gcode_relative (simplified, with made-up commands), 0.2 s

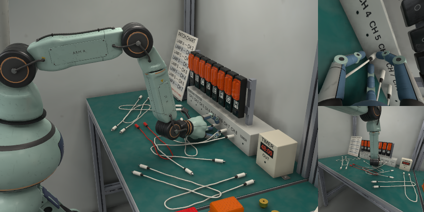R 678 -13 27, 92 26 -28, 38 -79 48, 31, tips 0 -24 147, 19 11 147, -22 12 147. Base. Camera 23 -1136 681, 32 86 -40, 94 -35 -2

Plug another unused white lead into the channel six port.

G91 G1 X-1.7 Y0.8 Z1.0 A0.0 B0.0 C0.0 S35.6
